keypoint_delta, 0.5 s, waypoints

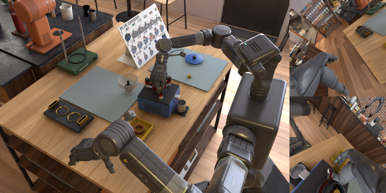R 64 959 1096, 0 100 0, -26 0 -96, 29, tips 15 24 124, 24 68 126, 6 69 125, -10 41 66, -21 39 59. L -169 733 497, 0 100 0, 90 0 -44, 96, tips 15 12 123, 21 -106 124, 4 -106 125, -13 -107 122, -28 -104 102. Base. Camera 1142, -2 68 73, 100 2 0

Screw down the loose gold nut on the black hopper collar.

R500500500474500494526499503t498501500m500500500r500500499l500501500 L500500500 B500500500
